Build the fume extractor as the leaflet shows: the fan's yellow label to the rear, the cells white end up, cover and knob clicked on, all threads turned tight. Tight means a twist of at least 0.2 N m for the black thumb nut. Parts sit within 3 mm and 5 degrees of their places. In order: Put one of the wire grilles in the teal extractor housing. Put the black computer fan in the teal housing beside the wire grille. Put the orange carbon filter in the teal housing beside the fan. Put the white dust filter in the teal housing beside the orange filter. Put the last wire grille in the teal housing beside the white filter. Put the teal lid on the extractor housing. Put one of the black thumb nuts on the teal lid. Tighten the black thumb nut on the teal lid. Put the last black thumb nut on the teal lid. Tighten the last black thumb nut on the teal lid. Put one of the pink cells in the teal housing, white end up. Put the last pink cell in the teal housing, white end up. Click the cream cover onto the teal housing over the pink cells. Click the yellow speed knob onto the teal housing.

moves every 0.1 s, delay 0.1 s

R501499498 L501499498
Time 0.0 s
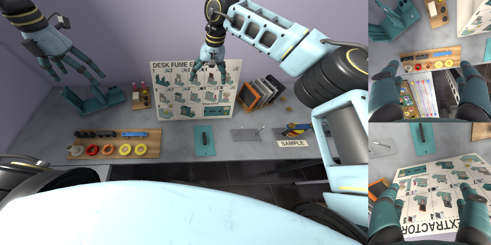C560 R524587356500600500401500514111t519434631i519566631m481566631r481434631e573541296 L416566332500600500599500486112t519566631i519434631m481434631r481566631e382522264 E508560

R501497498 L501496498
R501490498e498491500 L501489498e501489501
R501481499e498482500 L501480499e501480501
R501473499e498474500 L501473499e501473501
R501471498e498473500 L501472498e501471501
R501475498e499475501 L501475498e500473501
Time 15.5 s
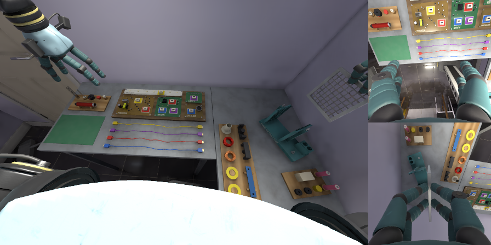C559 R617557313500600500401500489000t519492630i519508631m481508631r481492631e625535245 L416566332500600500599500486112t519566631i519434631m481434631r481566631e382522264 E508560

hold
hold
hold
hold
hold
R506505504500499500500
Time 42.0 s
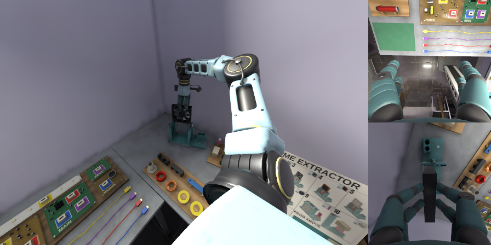C540 R500598405499600499477499403018t519483630i519518631m481518631r481483630e544533342 L373572205500600500561500579112t519566631i519434631m481434631r481566631e415528142 E448540

R502504500
R501505499
R501506499
R501506498
R501506498
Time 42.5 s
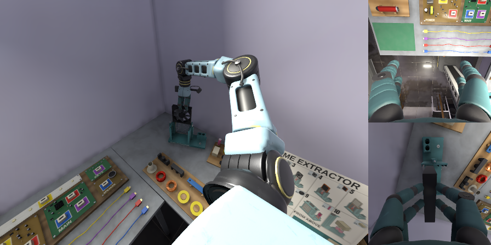C540 R500600405499600499476499403018t519483630i519518631m481518631r481483630e544534343 L373572205500600500561500579112t519566631i519434631m481434631r481566631e415528142 E448540

R501506499
R501506499
R501505499
R501505498
R501504498
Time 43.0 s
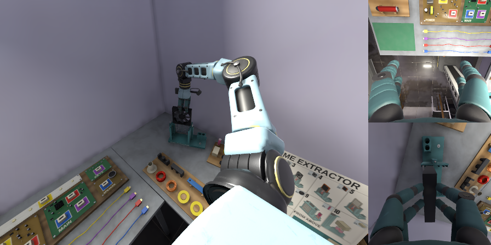C540 R500603405499600499476499403018t519483630i519518631m481518631r481483630e543534343 L373572205500600500561500579112t519566631i519434631m481434631r481566631e415528142 E448540

hold
hold
hold
R500499499
hold
hold
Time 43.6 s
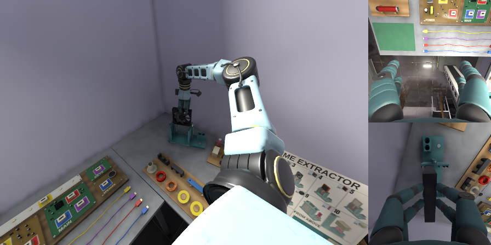C540 R501605405499600499476499403018t519483630i519518631m481518631r481483630e544535343 L373572205500600500561500579112t519566631i519434631m481434631r481566631e415528142 E448540

R501508498
R501519498
R501533498
R501542499
R501546499
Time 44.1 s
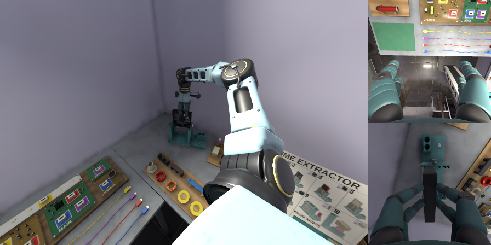C540 R500608405499600499476499403018t519483630i519518631m481518631r481483630e543537344 L373572205500600500561500579112t519566631i519434631m481434631r481566631e415528142 E448540

R500545498
R501536498
R501527498t500514495i500475488m500475488r500523490
R501515498t500505499i500491497m500491497r500508498
Rt500499500i500501500m500501500r500499500
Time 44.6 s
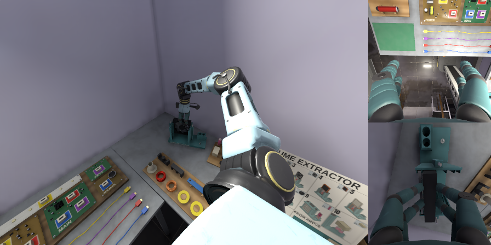C540 R501627405499600499476499403018t519483630i519518631m481518631r481483630e539543345 L373572205500600500561500579112t519566631i519434631m481434631r481566631e415528142 E448540

Rt500497500i500503500m500503500r500497500
Rt500495500i500505500m500505500r500496500
Rt500494500i500506500m500506500r500495500
Ri500504500
Rm500503500
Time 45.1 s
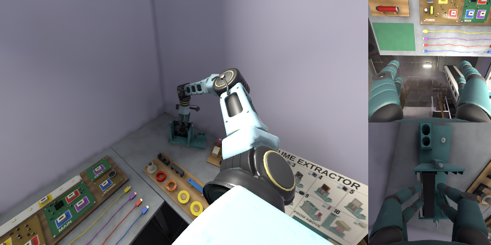C540 R500629405499600499476499403027t519479631i519522631m481521631r481479631e539543346 L373572205500600500561500579112t519566631i519434631m481434631r481566631e415528142 E448540

Rm500501500
hold
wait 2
R501489499
R501477499t500504500i500497500m500496500r500503500
R505460496t500505499i500492498m500492498r500508498e516486495
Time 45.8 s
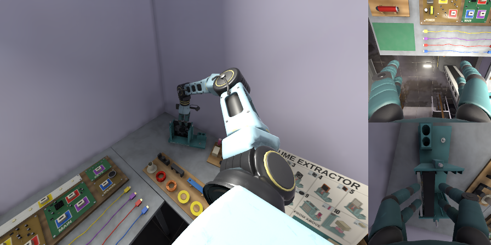C540 R500627405499600499476499403033t519475631i519525631m481525631r481475631e539543346 L373572205500600500561500579112t519566631i519434631m481434631r481566631e415528142 E448540

R510448492t500503500i500497500m500497500r500503500e525482492
R520441484t500507498i500489497m500489497r500511497e539481487
R529441477500500499500t500500501i500500501m500500501r500501500e549487483
R534449473500500499500i500502501m500502501r500498501e554500482
R536459471t500497501e554519483
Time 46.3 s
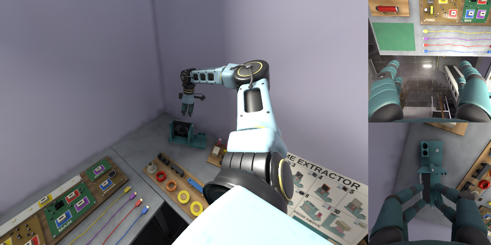C540 R506609402498600500476499403018t519482630i519516629m481517630r481484630e552536342 L373573205500600500561500579112t519566631i519434631m481434631r481566631e415528142 E448540

R534467473500500499500r500496501e548536485
R528477477e536539488
R519484481e522524491
R514489483e514497490
R514490484
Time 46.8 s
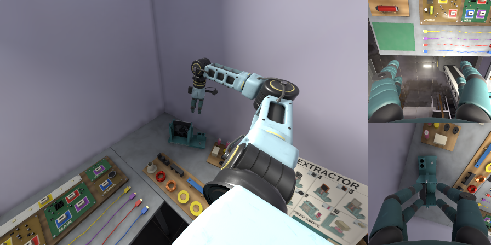C540 R518595392498600500476500403026t519479631i519521631m481521631r481479631e570547336 L373573206500600500561500579112t519566631i519434631m481434631r481566631e414528142 E448540

R516490484
R517489485
R519488485
R529483478
R539477469500500499500
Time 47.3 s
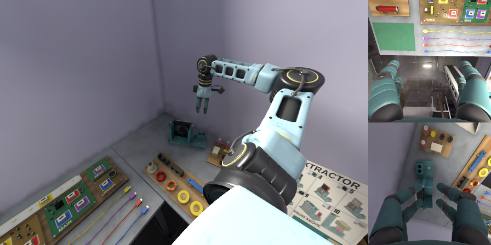C540 R524591386499600500477500403026t519479631i519521631m481521631r481479631e575537330 L373572206500600500561500579112t519566631i519434631m481434631r481566631e415528142 E448540

R543476465
R541478466
R532489473
R523500481
R513511490
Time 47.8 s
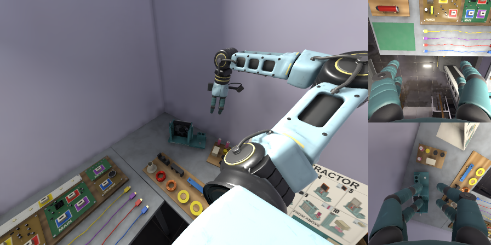C540 R539583375500600501477501403026t519479631i519521631m481521631r481479631e584526313 L373572206500600500561500579112t519566631i519434631m481434631r481566631e414528143 E448540

R506516495
R502514498
hold
hold
hold
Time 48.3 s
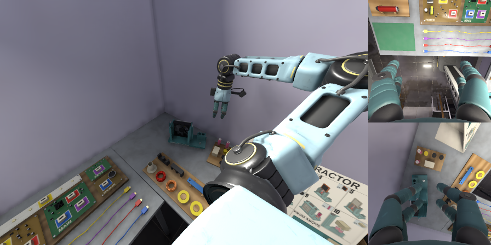C540 R542588373500600500477500403026t519479631i519521631m481521631r481479631e586525310 L373572206500600500561500579112t519566631i519434631m481434631r481566631e415528142 E448540

hold
B500500498
B499501490
B499501479
B498502468
B498502458
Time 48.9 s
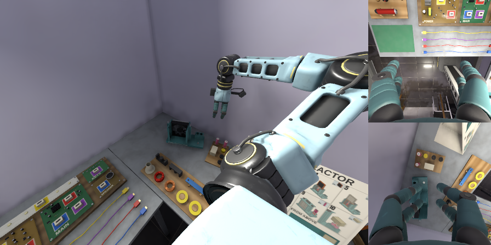C540 R542588373500600500477500403026t519479631i519521631m481521631r481479631e586525310 L373572206500600500561500579112t519566631i519434631m481434631r481566631e415528142 E448540

B497503449
B497503440
R501500499 B496504433
B496504428
B495504425
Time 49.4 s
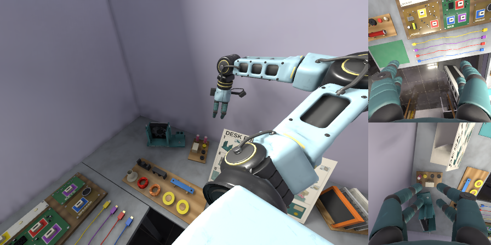C540 R542588373500600500477500403026t519479631i519521631m481521631r481479631e588525308 L373572206500600500561500579112t519566631i519434631m481434631r481566631e413528145 E448540

B496504422
B496504421
B496505422
B495505424
B496504428
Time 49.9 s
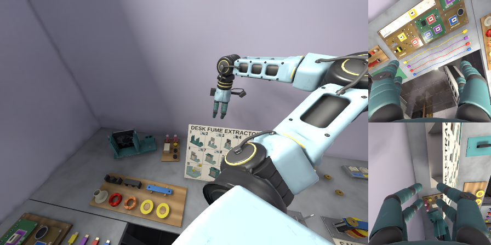C540 R542588373500600500477500403026t519479631i519521631m481521631r481479631e586525310 L373572206500600500561500579112t519566631i519434631m481434631r481566631e415528142 E448540

B496503434
B497503441
B497503449
B498502458
B498502468
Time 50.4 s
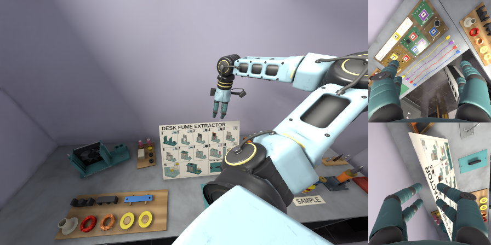C540 R541588373500600500477500403026t519479631i519521631m481521631r481479631e586525310 L373572206500600500561500579112t519566631i519434631m481434631r481566631e414528142 E448540

B499501478
B499501489
hold
hold
hold
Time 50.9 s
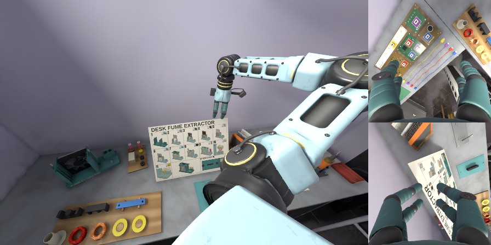C540 R542588373500600500477500403026t519479631i519521631m481521631r481479631e586525310 L373572206500600500561500579112t519566631i519434631m481434631r481566631e414528142 E448540

hold
hold
R512501498500504500500
R525503497500508500500
R542506495500518500500
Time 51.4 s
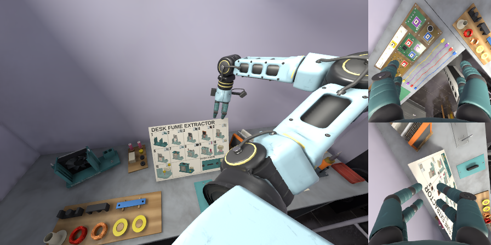C540 R543588372500600500475500403026t519479631i519521631m481521631r481479631e586525310 L373572206500600500561500579112t519566631i519434631m481434631r481566631e415528142 E448540

R554508494500527500500
R563511493500535500500
R567515494500540500500
R566523494500540500500
R563534494500537499500
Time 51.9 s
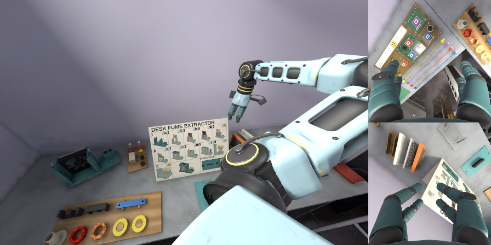C540 R566593371499600500437500422026t519479631i519521631m481521631r481479631e589522300 L373572206500600500561500579112t519566631i519434631m481434631r481566631e414528143 E448540

R553548494500529499500e506510498
R543560495500521499500e507516506
R530565497500513499500
R519563498500507499500
R510551498
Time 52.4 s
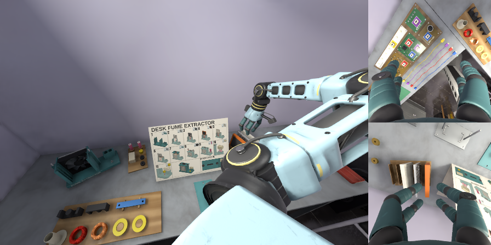C540 R585614369499600500414499448026t519479631i519521631m481521631r481479631e591526300 L373572206500600500561500579112t519566631i519434631m481434631r481566631e414528142 E448540

R504538499
R501522499
hold
hold
hold
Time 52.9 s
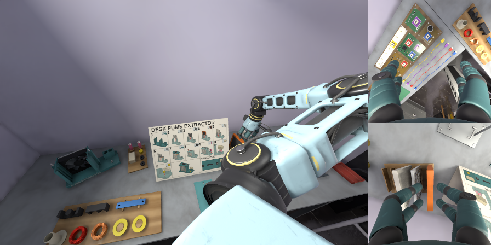C540 R586627369500600500414500450026t519479631i519521631m481521631r481479631e591531305 L373572206500600500561500579112t519566631i519434631m481434631r481566631e414528142 E448540

hold
hold
hold
R499500500
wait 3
R500509499
R500517498501500500500
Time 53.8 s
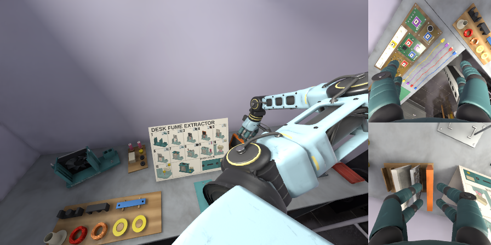C540 R586627369500600500414500450026t519479631i519521631m481521631r481479631e591531305 L373572206500600500561500579112t519566631i519434631m481434631r481566631e414528142 E448540

R500522498
R501520498t500505500i500495500m500495500r500505500
R501513499
Rt500505500m500495500r500505500
R500502499t500505500i500495500m500495500r500505500
